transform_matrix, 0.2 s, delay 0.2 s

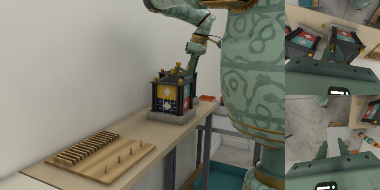R 361 -348 372, 1 0 -100, 78 62 1, 34. L 452 -59 199, 18 10 -98, -48 88 0, 16. Base. Camera -383 701 379, 82 -51 -25, -53 -85 0
right matrix: -0.625 0.781 0.013 0.361 0.781 0.625 0.002 -0.348 -0.007 0.011 -1.000 0.372; gripper: 0.034
left matrix: -0.861 -0.476 0.181 0.452 -0.466 0.879 0.097 -0.059 -0.205 -0.001 -0.979 0.199; gripper: 0.016
base: 0.000 0.000 0.000

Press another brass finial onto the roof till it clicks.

right matrix: -0.625 0.781 0.013 0.361 0.781 0.625 0.001 -0.348 -0.007 0.011 -1.000 0.372
left matrix: -0.861 -0.476 0.181 0.450 -0.466 0.880 0.097 -0.059 -0.205 -0.001 -0.979 0.187; gripper: 0.000
